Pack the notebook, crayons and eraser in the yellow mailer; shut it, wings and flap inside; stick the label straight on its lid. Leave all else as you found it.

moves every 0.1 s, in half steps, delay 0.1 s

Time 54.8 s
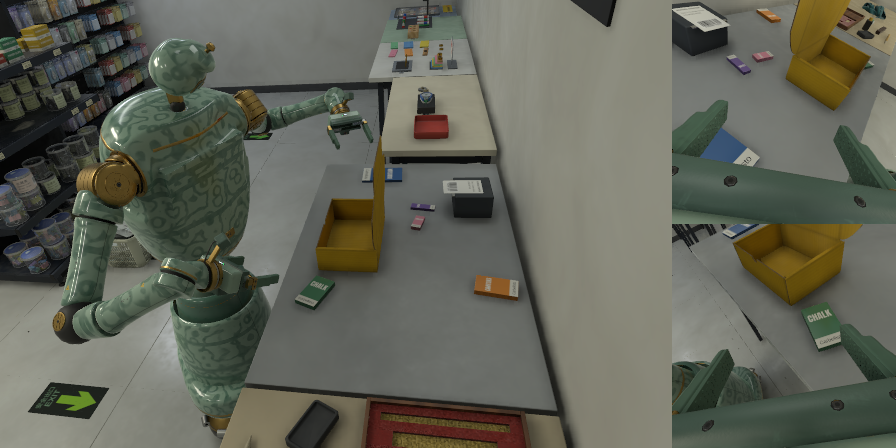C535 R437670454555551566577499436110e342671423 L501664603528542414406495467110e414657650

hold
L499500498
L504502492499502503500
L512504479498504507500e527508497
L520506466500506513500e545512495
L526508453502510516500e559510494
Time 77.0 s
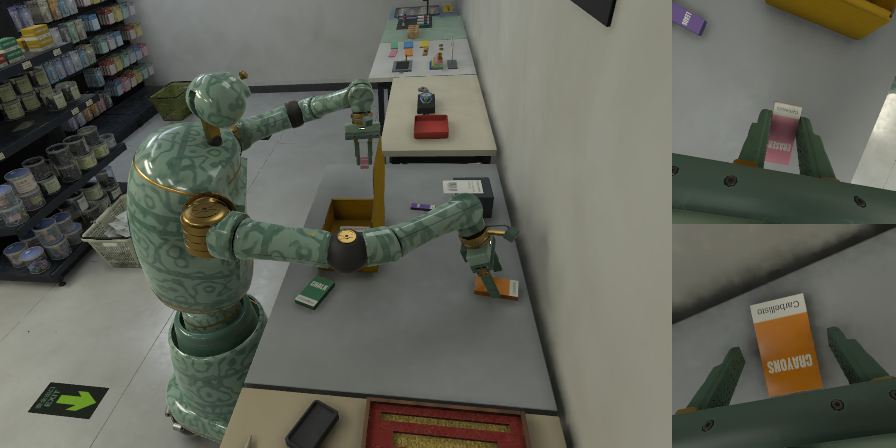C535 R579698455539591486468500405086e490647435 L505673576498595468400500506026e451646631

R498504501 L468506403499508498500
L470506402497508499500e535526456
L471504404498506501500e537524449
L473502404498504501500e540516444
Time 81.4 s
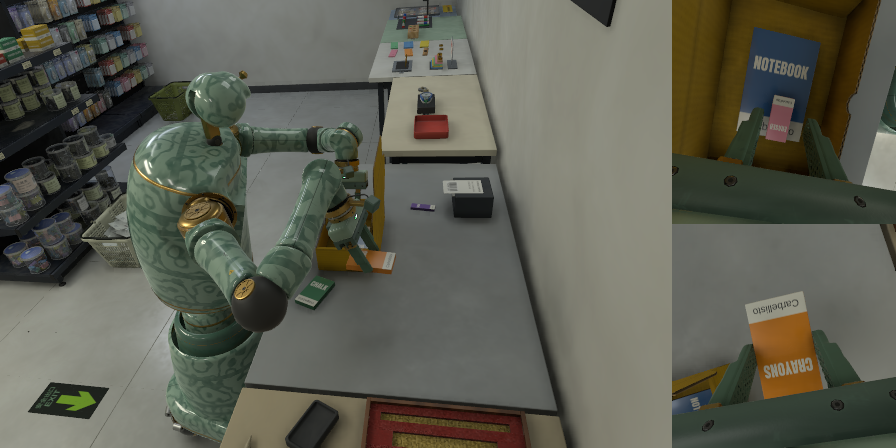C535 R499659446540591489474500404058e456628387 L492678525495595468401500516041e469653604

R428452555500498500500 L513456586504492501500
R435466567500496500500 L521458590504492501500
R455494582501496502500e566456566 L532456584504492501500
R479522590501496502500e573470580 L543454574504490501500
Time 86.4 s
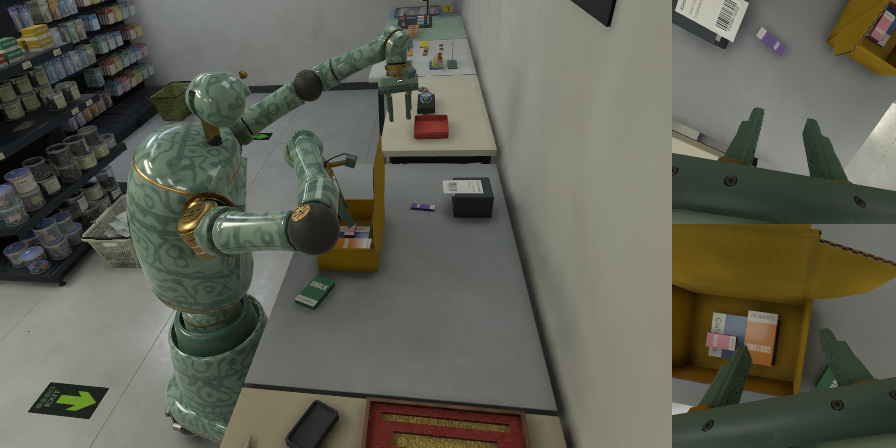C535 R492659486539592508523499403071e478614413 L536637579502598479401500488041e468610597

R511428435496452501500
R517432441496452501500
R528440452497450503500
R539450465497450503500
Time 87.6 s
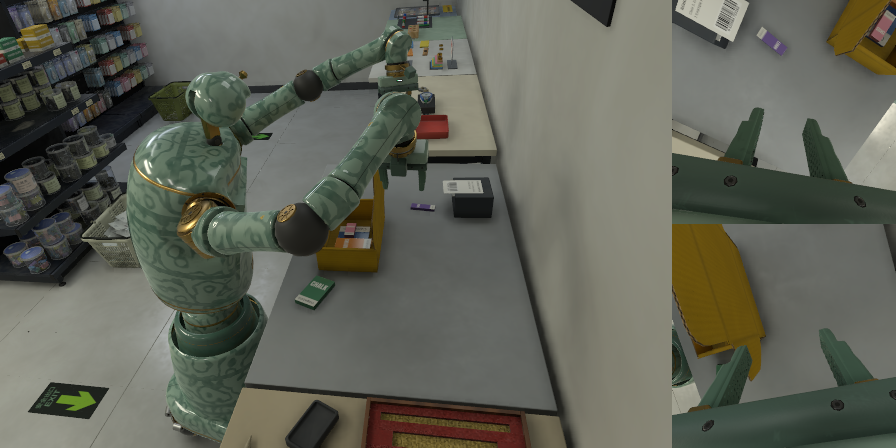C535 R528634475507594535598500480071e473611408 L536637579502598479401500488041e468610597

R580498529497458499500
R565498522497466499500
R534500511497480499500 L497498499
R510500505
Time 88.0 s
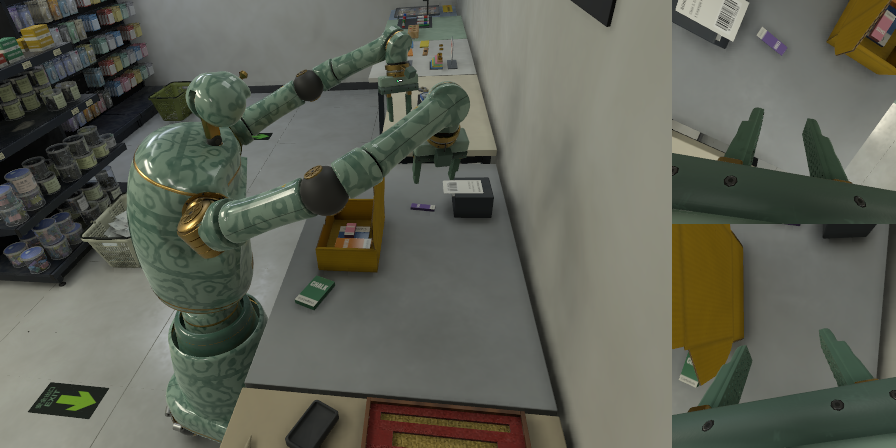C535 R544634480496594534600501510071e484606434 L536637579502598479401500488041e468610597

R500500500499500498500
hold
hold
hold
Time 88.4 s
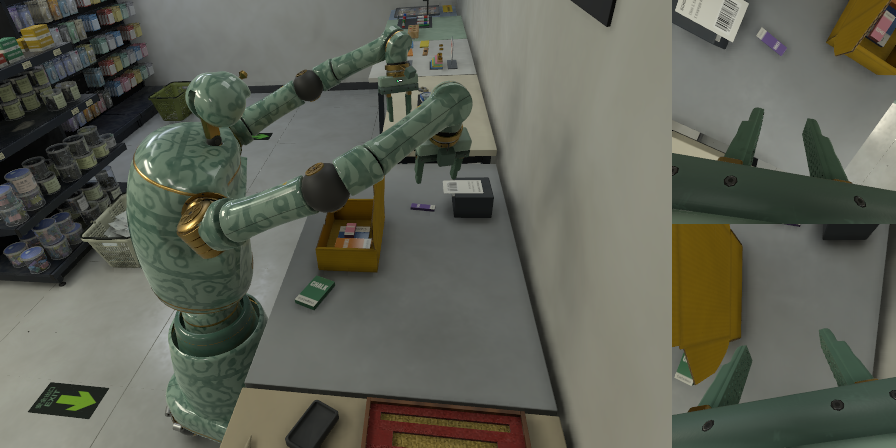C535 R544634480496594534600500510071e484606434 L536637579502598479401500488041e468610597

hold
B497502496
B487508483
B474516466
B464526449
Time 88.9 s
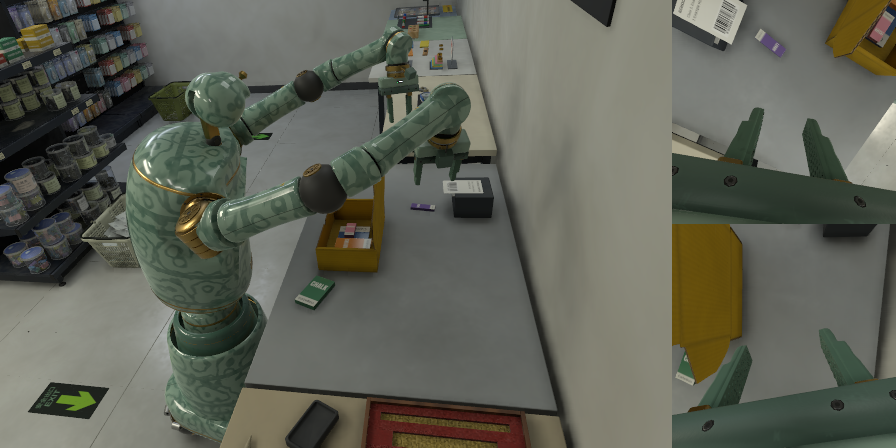C535 R542635478496594534600501508071e480606433 L535637577501598479401499490041e467610596

L489492498501500497500 B458537433
L496498499 B458547421
B463548425
B472530452
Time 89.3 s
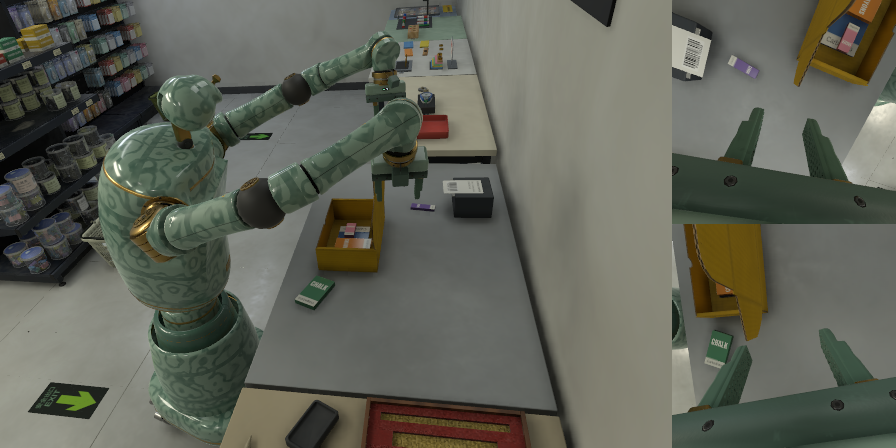C535 R512634458503594534600500490071e440606426 L522636557498598480400500508041e459610589

B487511479
hold
hold
hold
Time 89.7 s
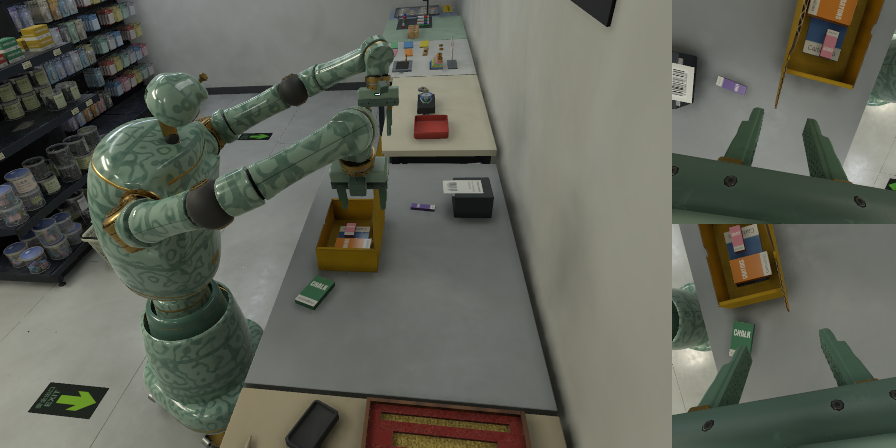C535 R502634456505594534599500484071e432606427 L519637553497598480401500514041e458610589

hold
hold
hold
hold
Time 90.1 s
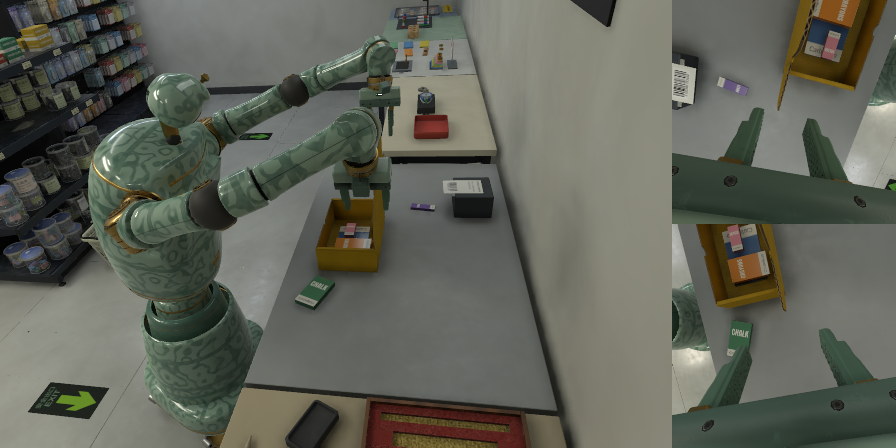C535 R503634456505594534599500484071e433606426 L519636553497598480401500514041e459610589

hold
hold
R500520519500500500474 L499532498500502500503
R505542539 L501564496500504500500
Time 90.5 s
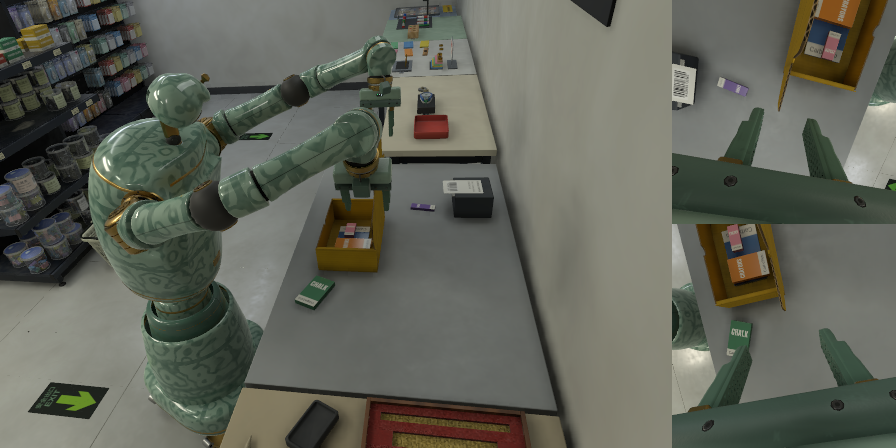C535 R503634456505594534599500484068e433607425 L520637553497598480401500514041e459612590

R508552546 L502572495498504501500
R504550543499502498500 L499562492
R501548532 L496554489
R501544521 L497544491
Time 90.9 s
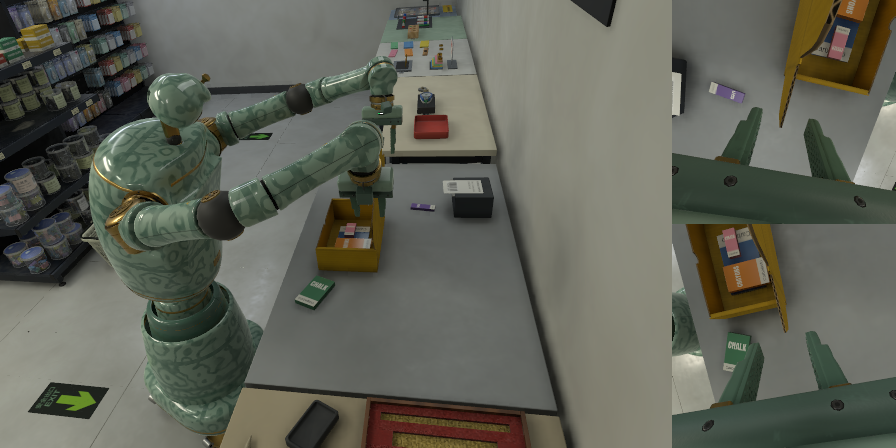C535 R505646465506594533599500484045e436613424 L520653551497598479401500516044e461621595

R502538516 L498526494
R501534515
R499520509
hold
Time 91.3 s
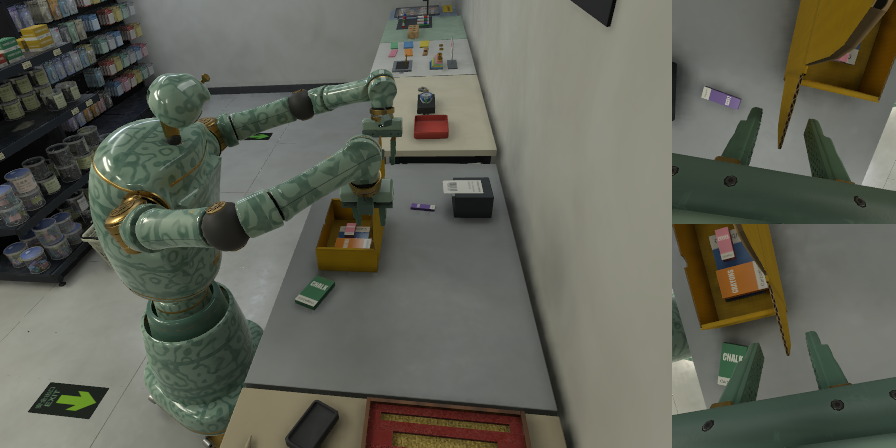C535 R505655469506594533599500483045e437618424 L520657550497598479401500516044e462624596

hold
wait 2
R499498498500500500460 L498498501500500500460
R499498498500500500460 L498498501500500500460
R498498501500500500467 L498498501500500500467
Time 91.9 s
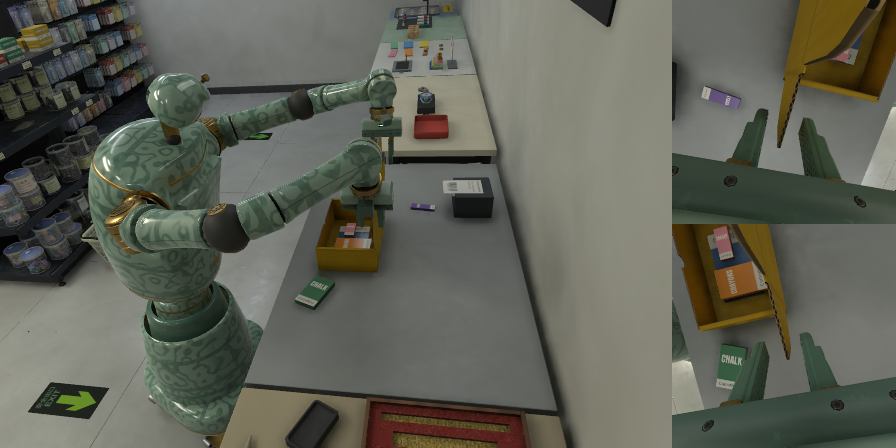C535 R505655469506594533599500483003e437618424 L520657550496598479401500516003e462624596

hold
R494500502500506500500 L496498499500494500500
R491500503500516500500 L490498501500484500500
R485500505500526500500 L485498501500474500500
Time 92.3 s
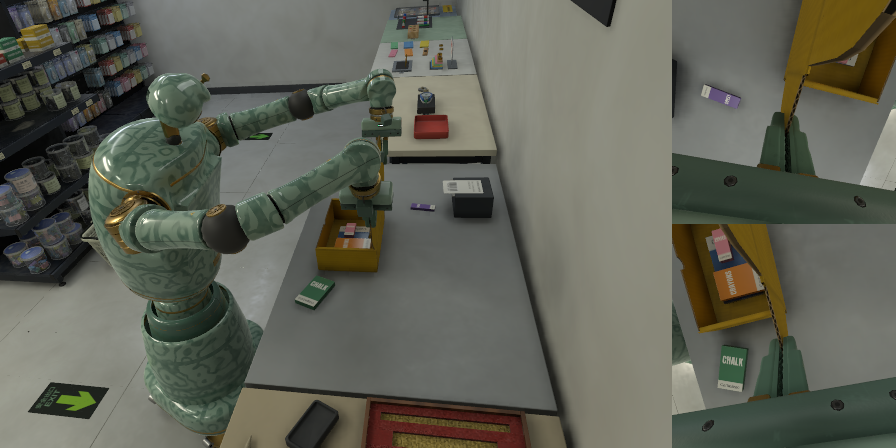C535 R505655469507594533598500480002e436618423 L519657550497598479401500512002e462624597

R481500507502534499500 L483500500499466498500
R479500507502536499500 L480500498499462498500
R480500509502538499500 L480500497500462500500e495522523
R481500511502538499500 L482500496500462500500
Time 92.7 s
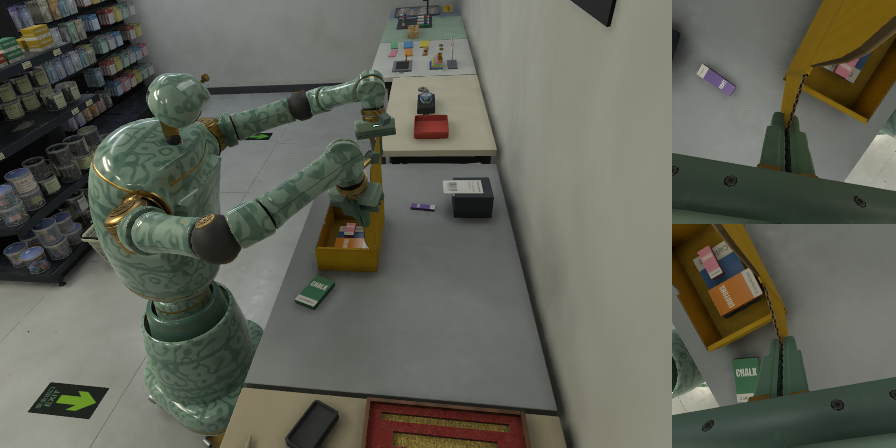C535 R501655470518594530588498452002e432619416 L515657550505598479402501482002e460628604

R481500511502538499500 L481500494500462500500
R481500513502538499500 L480500492500462500500
R484500514502536499500 L480500492499462498500
R484500516500536500500 L482500491498462501500
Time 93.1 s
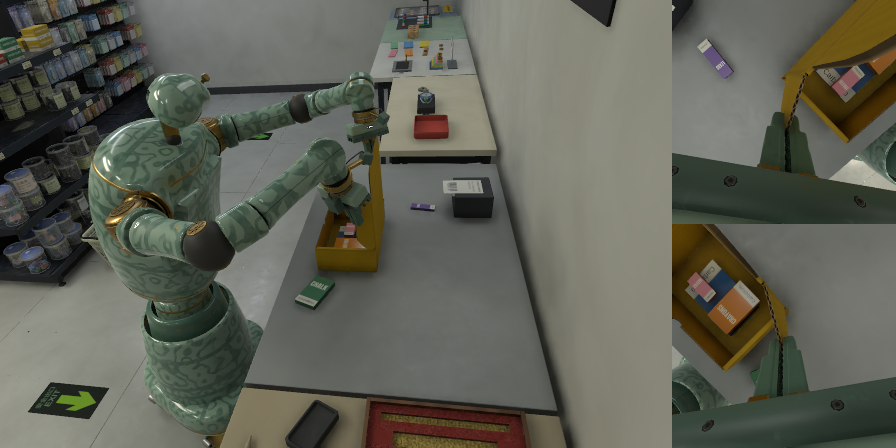C535 R497655473527593523570498429002e429619413 L512657549512597481411502454002e460632608

R485500518500538500500 L483500489498464501500
R487500517502538499500 L483498489499464498500
R488500519502536499500 L483498487499462498500
R490500519503536501500 L485500486497462499500
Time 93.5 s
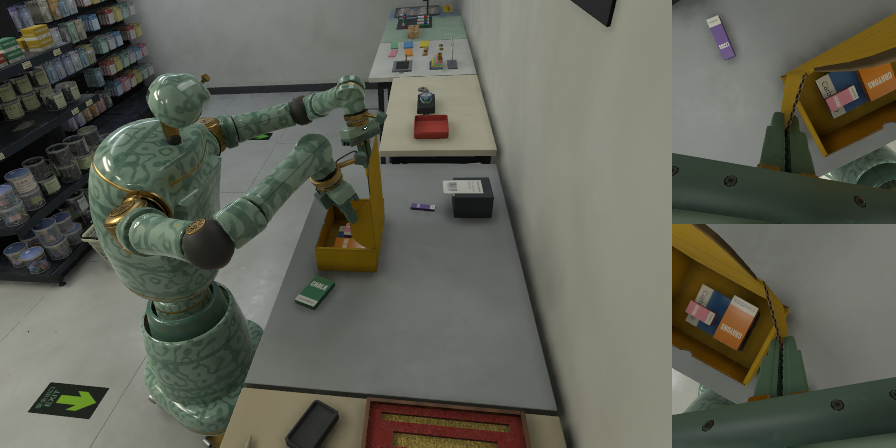C535 R494655475533593516549497413002e430619413 L509658548517597484426502433002e460633608

R490500520503536501500 L486500486497464499500e501494496
R492500520502536499500 L488500485499464498500e501484496
R493500522502536499500 L488500483499464498500e503488490
R495500523502536499500 L488500483497464499500e504490488
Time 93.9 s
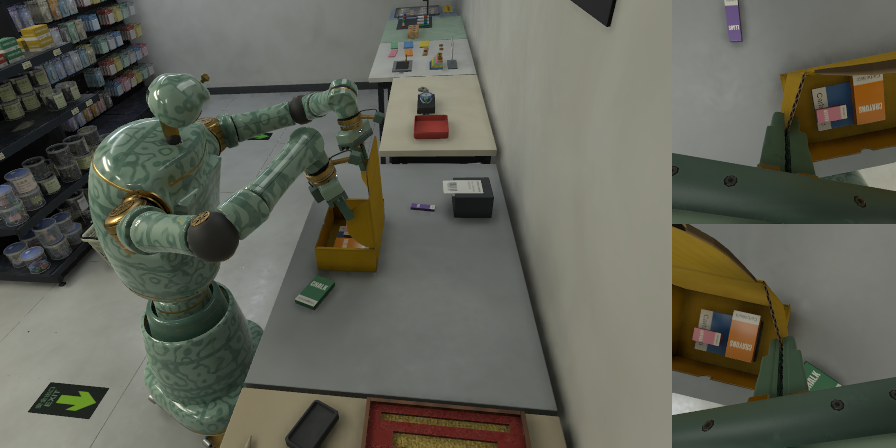C535 R493655480538592505518498402002e432616418 L506658545522597489452501413002e460632607

R495500523502536499500 L490498482497464499500e504486486
R495500523502536499500 L491500482499464498500e503484484
R495500523501534497500 L491500482499466496500e503482484
R495502523502532495500 L490500482498468494500e502488489
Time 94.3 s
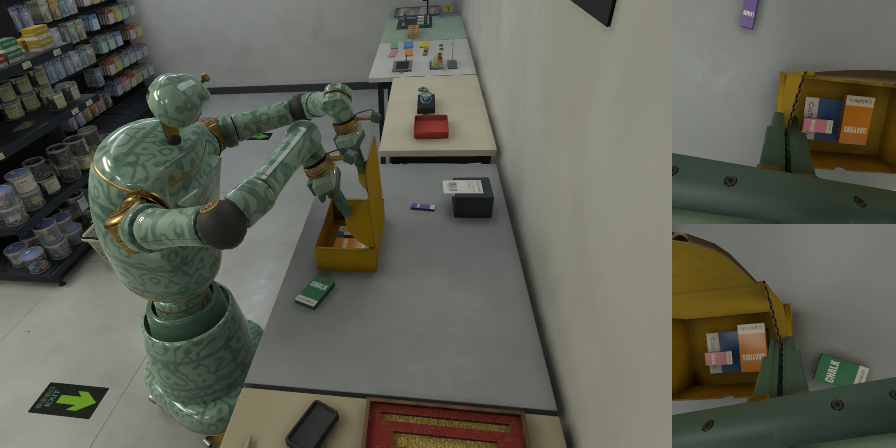C535 R492656483539592496492499400002e435614423 L504658542525597494475500403002e460630605

R495504521502528493500 L488502485497472492500e500488494
R487508517500520487500 L485506488495478487500e498496505
R480514516498512477500 L478512493495488479500e495504517
R474520511496504472500 L475516496496496470500e492510530
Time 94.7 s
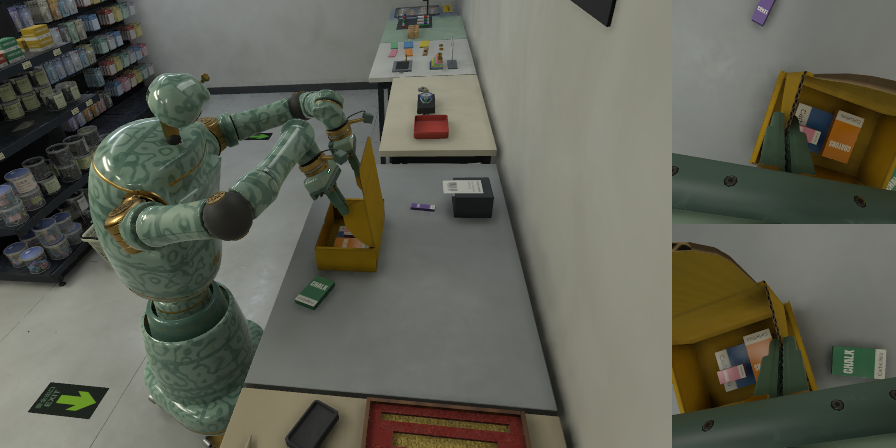C535 R490657487546588488471501404002e437613427 L502659540534594497497498400002e460628605

R474522509495496468500 L475520500497502467500e489506534
R474526505493492468500 L475522502497508467500e485504537
R474528505491490469500e496490499 L476524504499510466500e485502535
R476524504491490474500e496478508 L478522504500512470500e487498528
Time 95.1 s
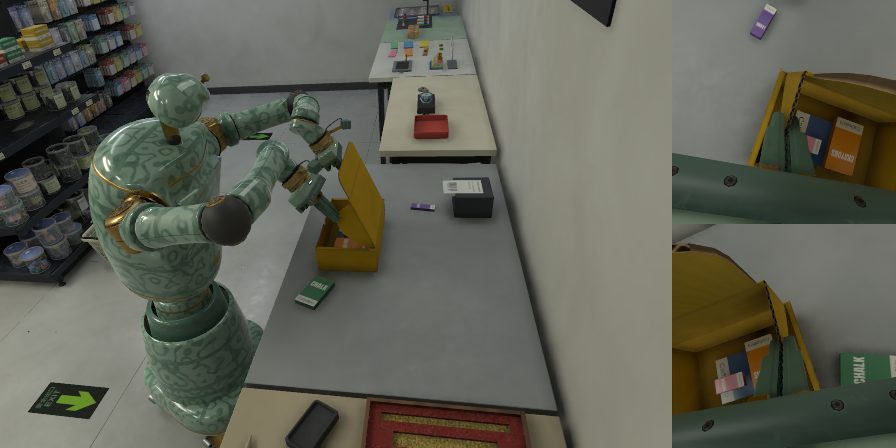C535 R484663488569571485473505404002e436613425 L496665541559580493495495400002e456630615

R482520502491488480500e495474510 L482518502503512478500e490492520
R490514501493490487500e496480508 L489512500504510486500e493490511
L495504498
hold
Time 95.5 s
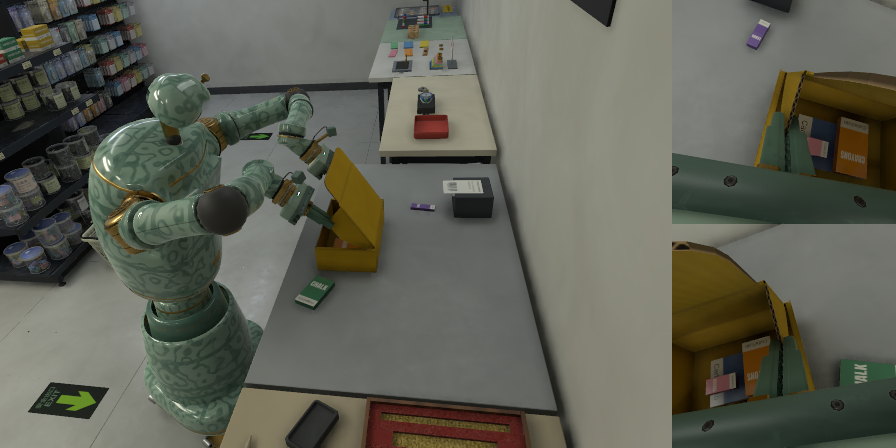C535 R481666487577562485478504402002e435609427 L494667542568573490490496401002e455629619

R499500503
hold
L499500496502502499540
L499500496502502499540
L499498496503504501540
R501500502 L500498500503502501520
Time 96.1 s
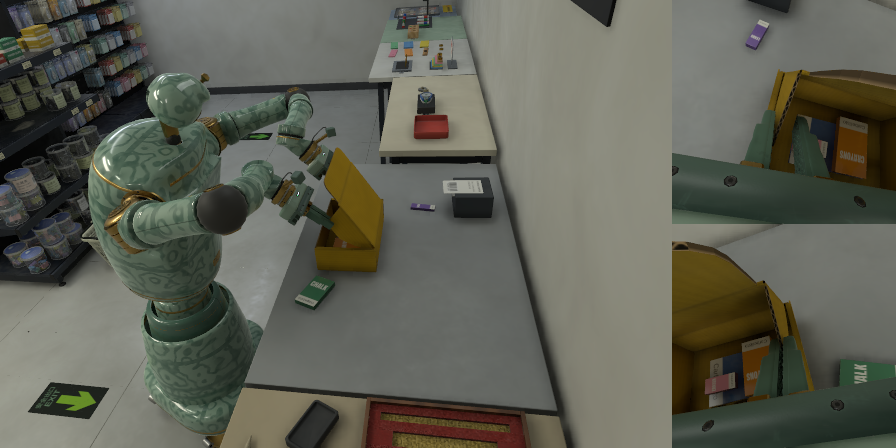C535 R481666488577562485479503402002e435609427 L494667541568572490489497401042e455629618

hold
hold
L492488513500504500500
L480466534502508499500
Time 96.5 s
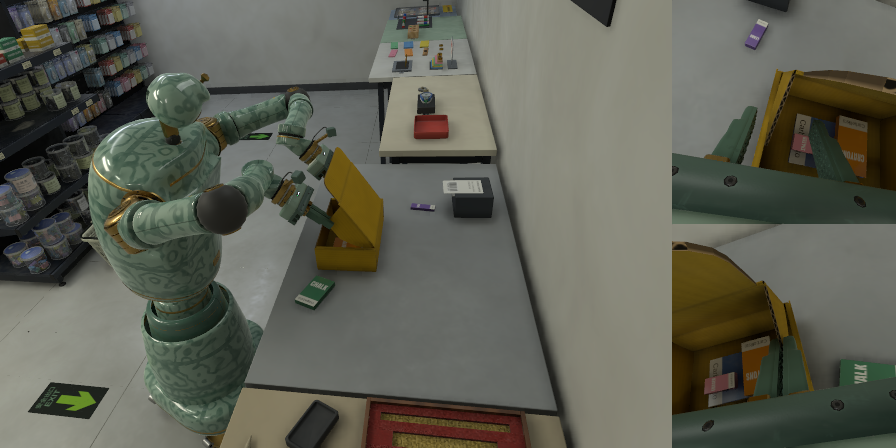C535 R481666488577562485479503402002e435609427 L494667541568573490488497401055e455629618

L478452546507520502500
L489452540514538504500
L500456530517550505500
L508458523517554505500
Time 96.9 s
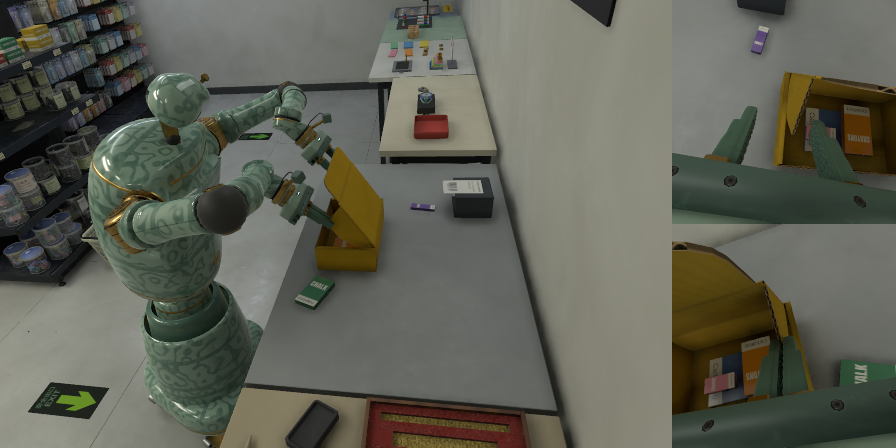C535 R481666488577562486479503402002e435609427 L491658550564575481467504406055e445626632

L517456513517554505500
L526456501517552505500
L530458496517552505500
L532458493516552503500
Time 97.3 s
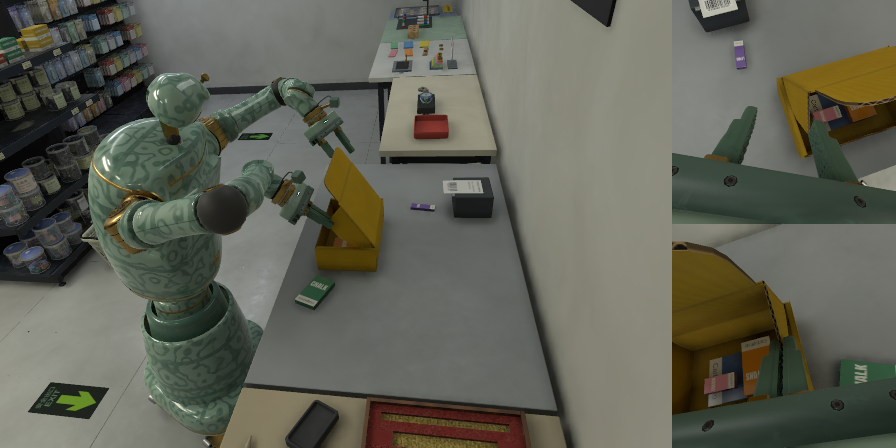C535 R481666488577562485479503402002e435609427 L495648552549580467432512427055e443623634

L532458493516554503500
L533458493516554503500
L531460485518554504500
L522464471518552504500
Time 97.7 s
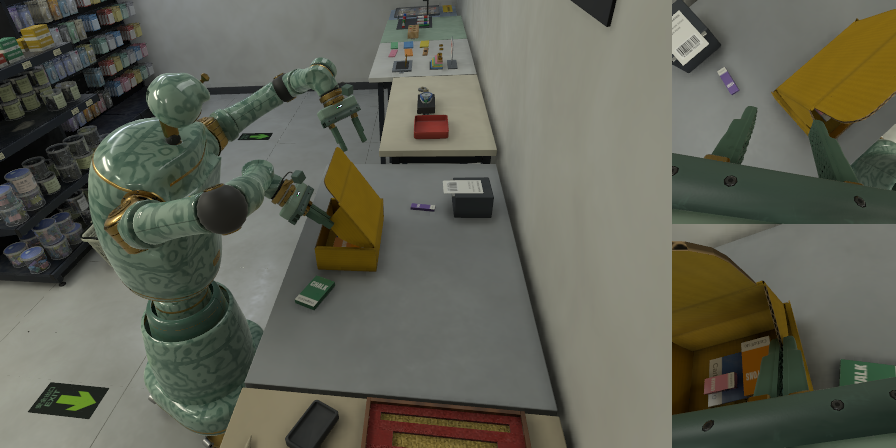C535 R481666488577562485479503402002e435609427 L502639550532586460409516462055e448617625

L511472445516548503500
L495486419513540502500
L484496402511532500500
L478500395509528501500
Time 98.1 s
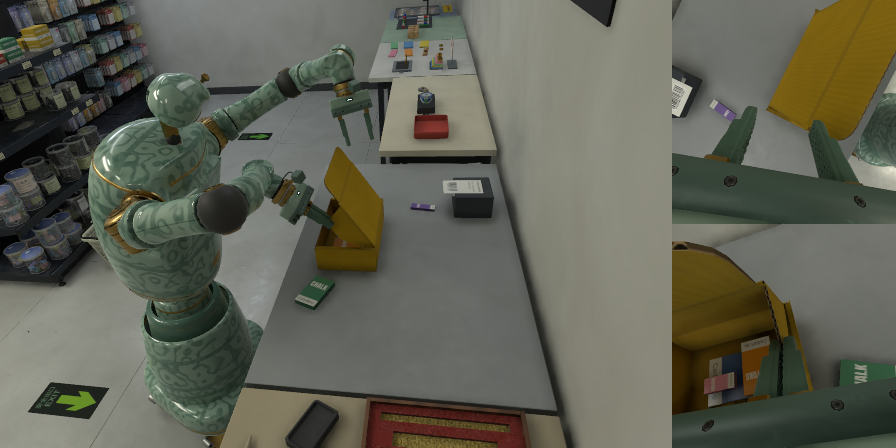C535 R481666488577562485479503402002e435609427 L503634536515591462401515497055e455610607

L476502400506526500500
L474504414504520501500
L472508433503514501500
L471512459
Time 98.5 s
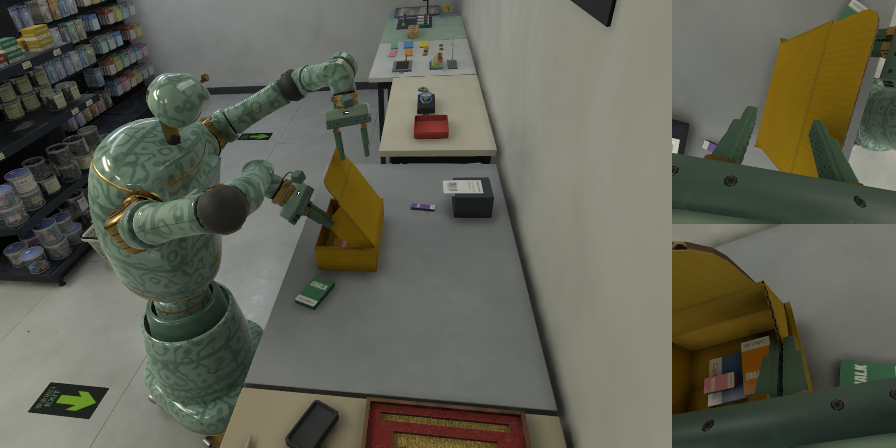C535 R481666488577562486479503402002e435609427 L498635515507593464402514515055e458607591

L467518480499500498500
R500500500500500500500 L466524495499500496500
L470532500499500496500
L475540502499500498500
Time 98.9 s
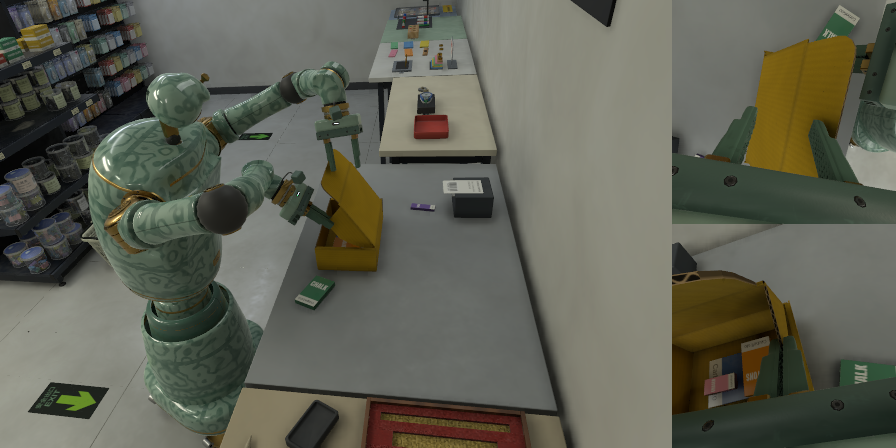C535 R481666488577562486479503402002e435609427 L492639511508593464403515516054e458609592

L482546502499500498500
L488548502499500496500
L494536500
L496520499
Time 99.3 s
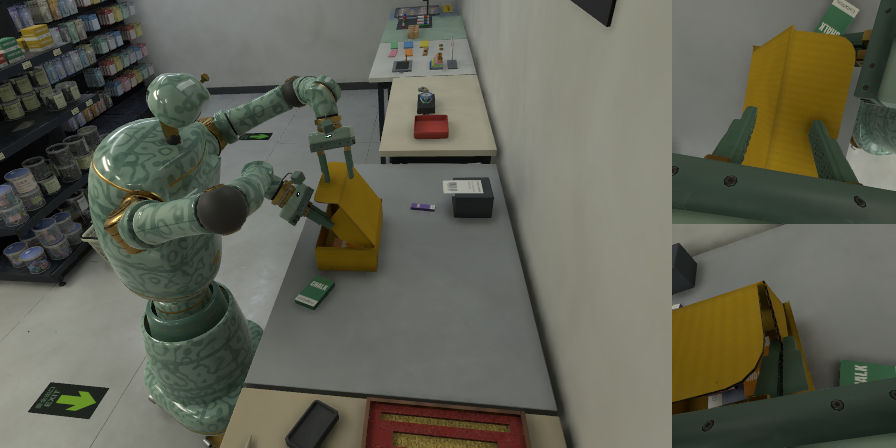C535 R481666488577562485479503402002e435609427 L489647512511592464403518516054e459614597

hold
hold
hold
R500498500501500502514
hold
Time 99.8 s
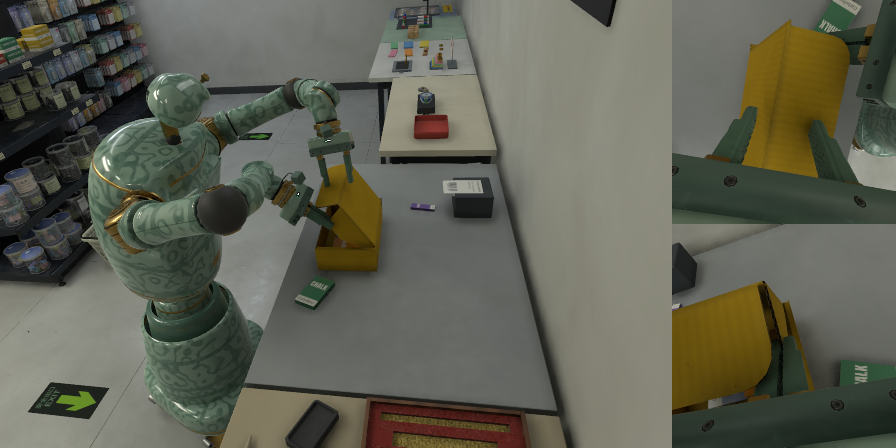C535 R481666488577562486479503402002e435609427 L488649511511592463403518516054e459615597

hold
hold
R488490491501500502500e488486489 Le500500500
R467474471502498506500e463466466
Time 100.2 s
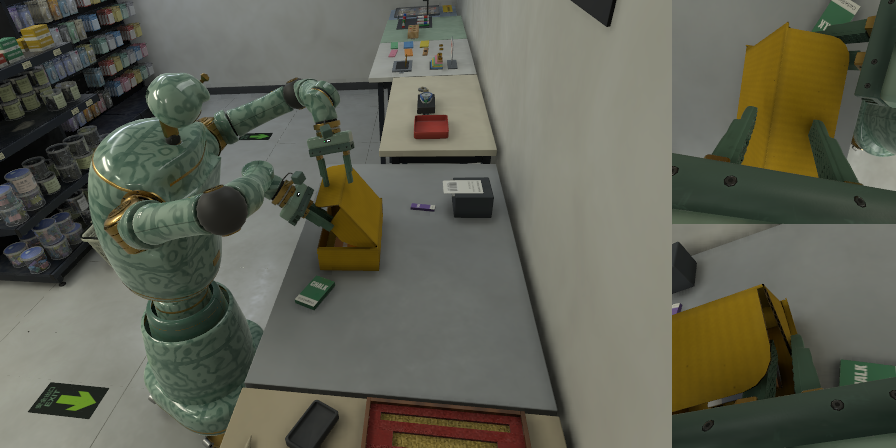C535 R481666488577562486480503402016e435610427 L488649511510593464403517516054e459615597

R469472447507496514500
R498486429514494527500
R539498437518492534500
R575502467518492534500
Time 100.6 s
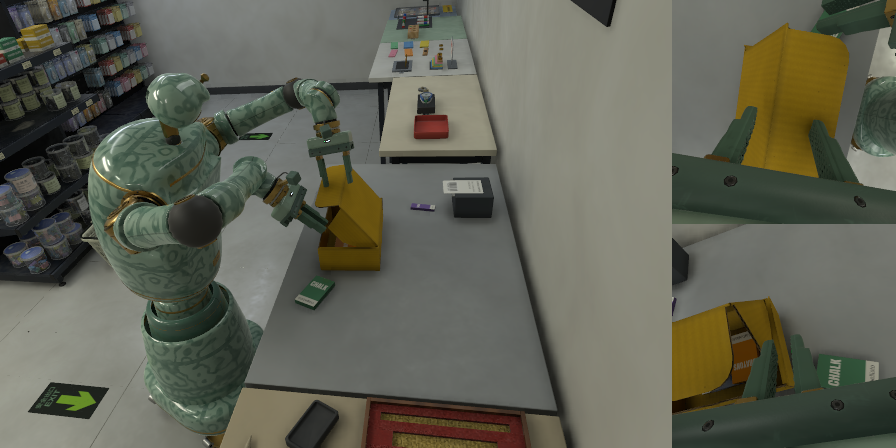C535 R479662475567574494483507402016e422611409 L488649511510593464403517516055e459615597

R595504492518492532500 L499506504
R601508503518490532500 L493512505499498496500
R596518515518490534500 L487516505498496494500
R588532535519490536500 L484516503499496492500
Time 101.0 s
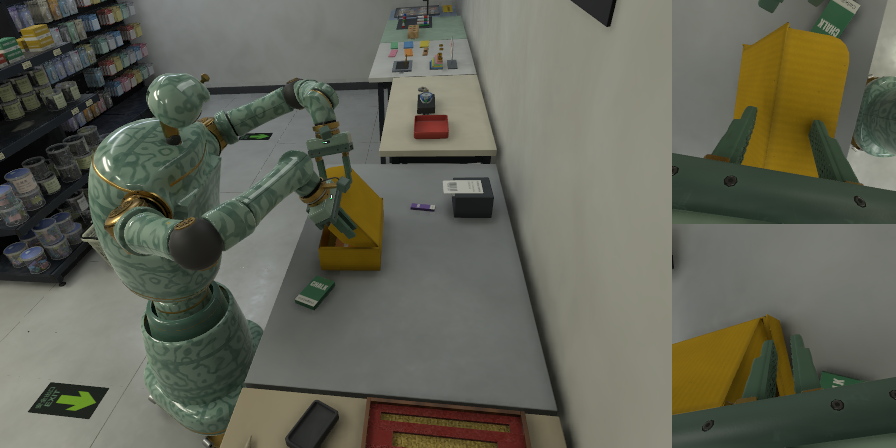C535 R499664473546588509486517402016e430618414 L486651512512592463403519515055e459616599

R575544552519490536500 L486518503499498492500
R563554565518490534500 L486518503499498492500
R547558573517490530500 L486518503499500492500
R533558575513492525500 L486518503499500490500
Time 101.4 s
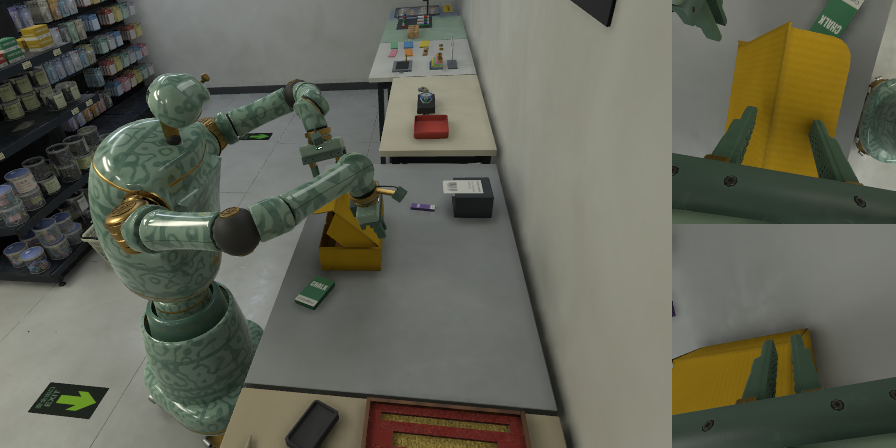C535 R514672483523595523487527404016e441623430 L483654512518591463404524513055e459617601

R517550572508496516500 L491514503499500492500
R502544567505498509500
R491538560 L498502501
R488534555
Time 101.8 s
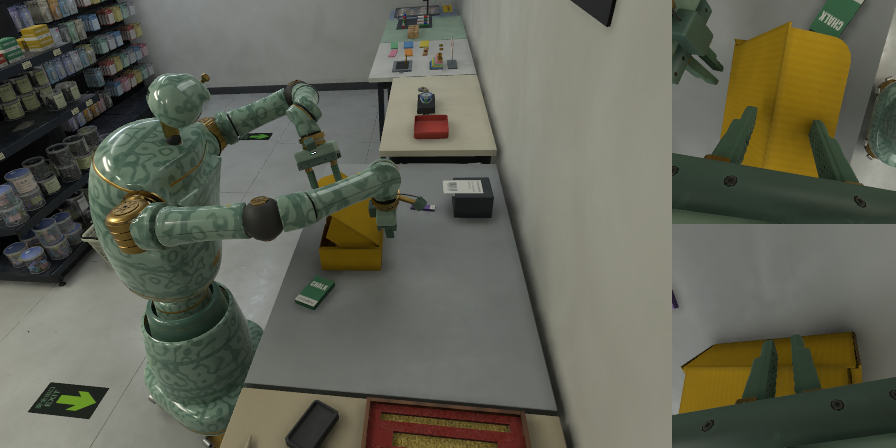C535 R519683498508594532487533406016e448631450 L482657512522590462405529513055e459618603

R491522541
R495510521
hold
hold
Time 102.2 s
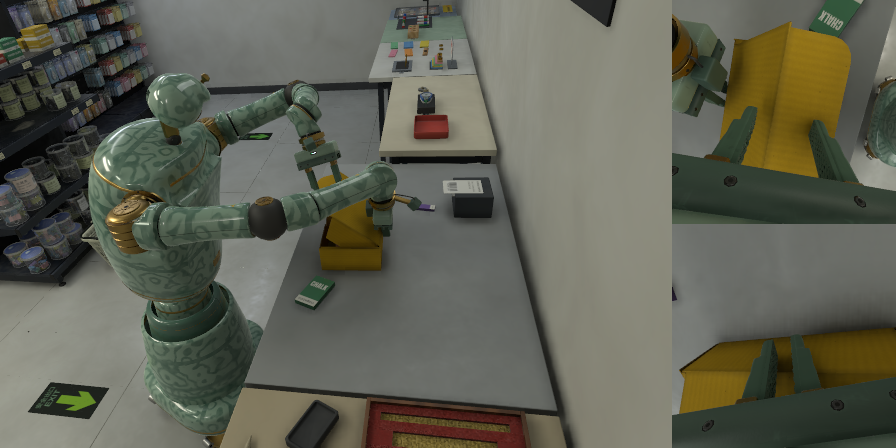C535 R517689506508595532487533406016e449634454 L481657513522590463405529513055e459618603

R499498498 L500500500499500498500
hold
hold
R496500508500498500500 L503512501499498498500
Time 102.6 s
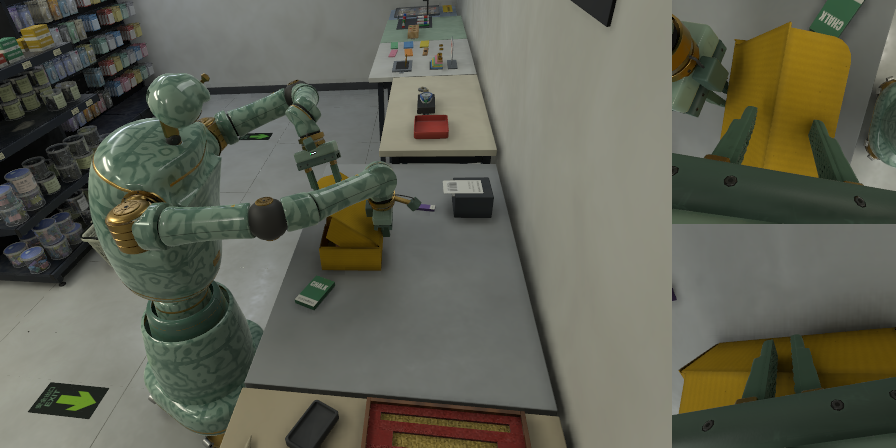C535 R517689506508594532487533406016e449634454 L481657513523590462405529513055e459619603

R495500515500496500500 L506524500499496496500
R492500513 L511528500499496490500
L513526500499498485500
L515524499498500484500
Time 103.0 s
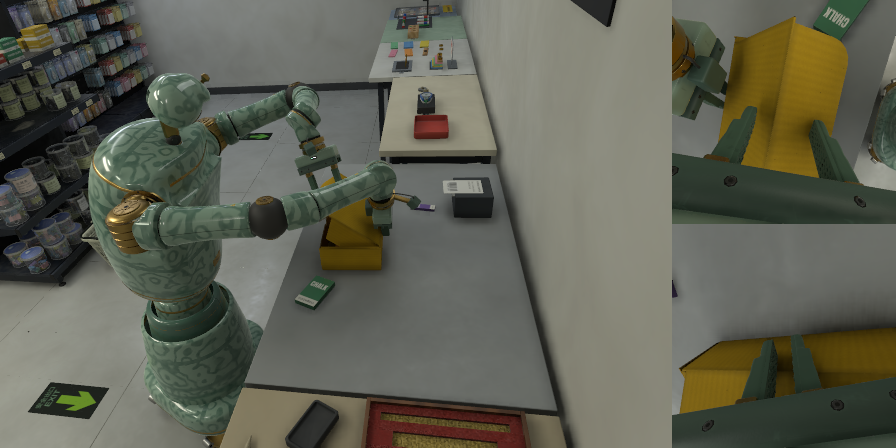C535 R516689508508595532489532406016e449634455 L483661513527589462406533511055e459621604

L515526499497500486500
L513528500498500488500
L511528500499500490500
L504526501499500490500
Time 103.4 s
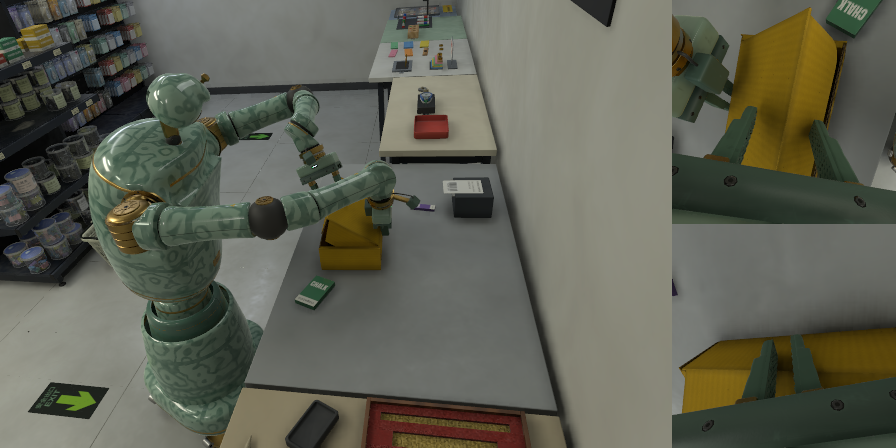C535 R516688508508595532489532406016e449634455 L485666513534586461409541511055e459624605

L499526503500500487500
L497524503498500484500
L496524501498500484500
L494524502498500484500
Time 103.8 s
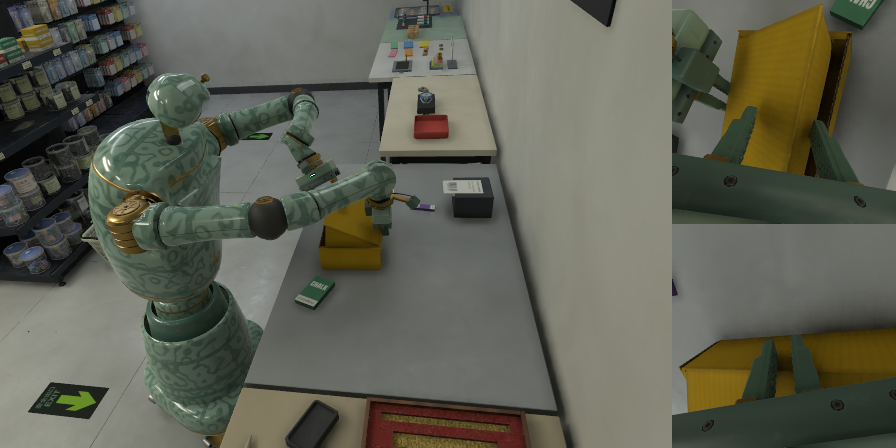C535 R516688508508595532489532406016e449634455 L484672513543581461414550510055e460627606

L494522502497500484500
L498514501
hold
hold
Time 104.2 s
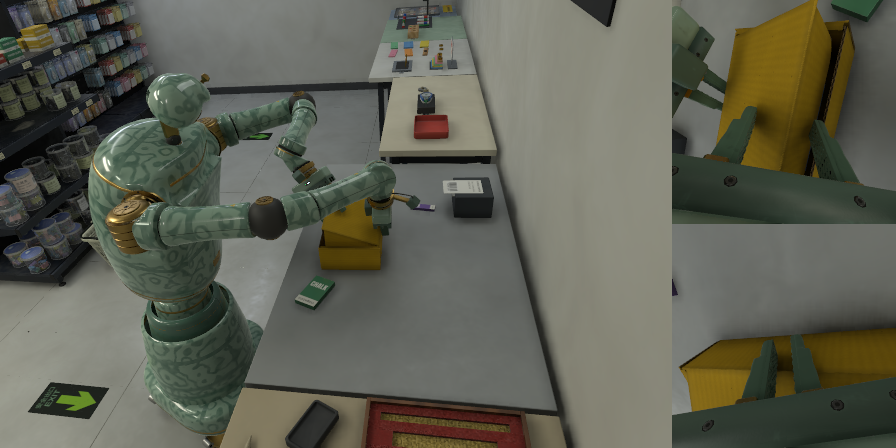C535 R516688508508595532489532406016e449634455 L483676513549577459418557510055e460629607

hold
L500500500503500514504
L498496501504500530500
L497494499504500537500
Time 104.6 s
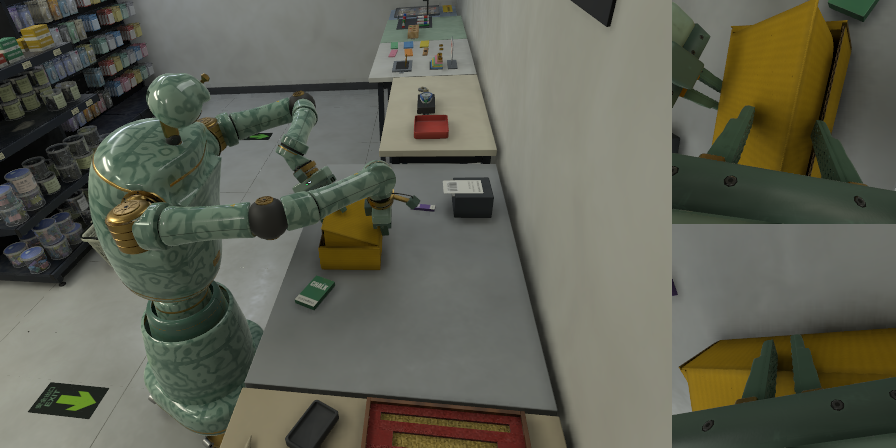C535 R516688508508594532489533406016e449634455 L483676513543581460414551510060e460629607

L496498499504500537500
L496504499505500539500
L494510500507500538500
L494514500507500538500
